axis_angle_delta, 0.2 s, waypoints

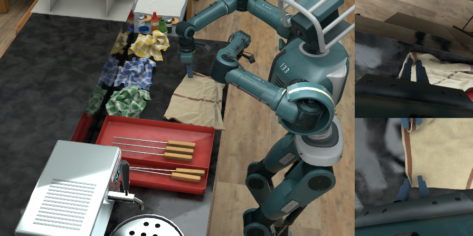R 471 -223 15, -13 0 -99, 0 100 0, 21. L 350 -199 22, 35 0 -94, 1 100 0, 13. Base. Camera 287 1540 1359, 10 -74 -67, -99 -14 1

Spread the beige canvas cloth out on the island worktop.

right gripper: 1.7
left position: 0.0 0.0 0.0
